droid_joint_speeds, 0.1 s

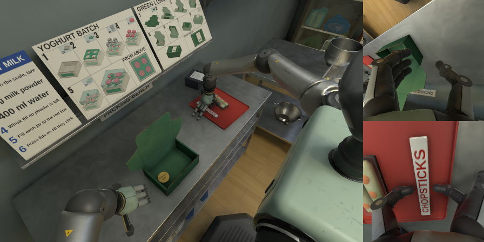R joints 86 40 -119 57 -61 14 31, 610 -429 4, 0 0 -100, 17 98 0, 36, tips 0 -28 129, 23 103 129, 0 26 130, -23 102 130. L joints 119 69 -124 124 -57 9 24, 471 253 197, 16 -34 -93, 54 82 -20, 52, tips 0 36 145, 23 -34 147, 0 -34 147, -23 -34 147. Torso joints 761. Base. Camera 174 314 886, 44 -49 -76, -77 -63 -4

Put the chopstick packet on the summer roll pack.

[0.00, 0.00, 0.00, 0.00, 0.00, 0.00, 0.00, 0.75, 0.000, 0.025, -0.001, 0.000, 0.000, 0.000, 0.000, -0.030, -0.006, 0.000, 0.000, 0.000, 0.00, 0.00, 0.00, 0.00, 0.00, 0.00, 0.00, 0.59, 0.000, 0.000, 0.000, 0.000, 0.000, 0.000, 0.000, 0.000, 0.000, 0.000, 0.000, 0.000, 0.000, 0.000, 0.000, 0.00]
